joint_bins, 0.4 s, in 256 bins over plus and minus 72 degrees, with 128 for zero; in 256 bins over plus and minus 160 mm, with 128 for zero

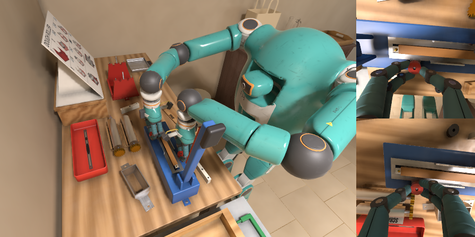R joints 80 29 -55 72 -109 98 135, 541 -71 95, 0 -1 -100, -15 99 -1, 14, tips 0 -16 144, 12 15 145, -12 16 146. L joints 88 39 -74 92 -96 86 -18, 470 60 94, 1 0 -100, 2 -100 0, 12, tips 0 15 143, 12 -19 147, -12 -8 144. Torso joints 475. Base. Camera 696 432 654, -34 -66 -67, -91 41 7

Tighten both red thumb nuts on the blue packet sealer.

126 127 131 129 125 130 167 1 128 128 128 128 128 128 128 128 128 129 128 127 128 129 127 88 0 128 128 128 128 129 127 128 127 128 128 128 128 128
